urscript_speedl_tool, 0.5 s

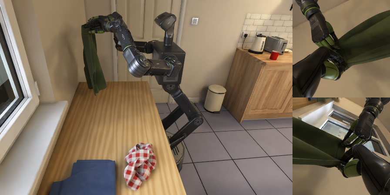R -359 245 1286, -94 25 -24, 22 -13 -97, 0, tips 17 46 121, 16 63 126, 3 59 125, -13 54 121, -27 56 109. L -336 244 1176, -96 26 -14, 18 14 -97, 0, tips 21 -48 120, 24 -62 127, 4 -55 124, -13 -51 122, -27 -53 110. Base. Camera 1574, 3 51 86, 100 -5 0

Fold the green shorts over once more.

speedl(in_tool([0.000, 0.000, 0.000, 0.00, 0.00, 0.00]), a=5) # right
rq_move(255) # right
set_thumb([0.000, 0.000, 0.000]) # right
set_index([0.000, 0.000, 0.000]) # right
set_middle([0.000, 0.000, 0.000]) # right
set_ring([0.000, 0.000, 0.000]) # right
set_little([0.000, 0.000, 0.000]) # right
speedl(in_tool([0.000, 0.000, 0.000, 0.00, 0.00, 0.00]), a=5) # left
rq_move(255) # left
set_thumb([0.000, 0.000, 0.000]) # left
set_index([0.000, 0.000, 0.000]) # left
set_middle([0.000, 0.000, 0.000]) # left
set_ring([0.000, 0.000, 0.000]) # left
set_little([0.000, 0.000, 0.000]) # left
set_base([0.000, 0.000, 0.000])
